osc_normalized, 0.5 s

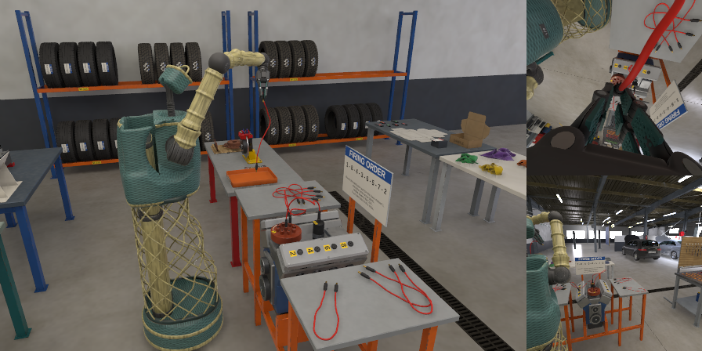R 624 61 714, -12 -49 -86, 99 -14 -6, 15. Base. Camera -27 -2282 1128, 25 90 -37, 96 -27 -1

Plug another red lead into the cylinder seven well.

[0.010, -0.033, -0.044, 0.008, -0.002, 0.000, 1.00, 0.000, 0.000, 0.000]
